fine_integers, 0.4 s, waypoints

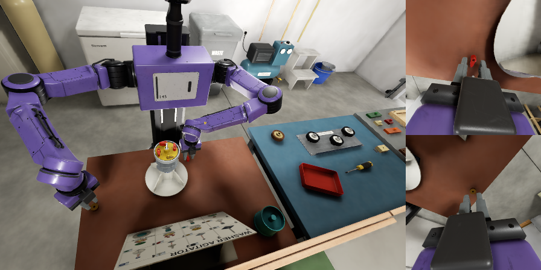R 524 -358 181, 0 0 -100, 70 -71 0, 17. L 323 35 40, 0 0 -100, 2 -100 0, 29. Base. Camera 816 -153 829, -59 29 -75, 28 95 15
52412,-35841,18121,-29064,-11926,-20,1678,32293,3487,4016,31395,262,7,2886,0,0,0

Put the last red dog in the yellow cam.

52433,-35832,18118,-29065,-11925,-19,1678,32259,3465,2043,31396,86,-14,2886,0,-1,4
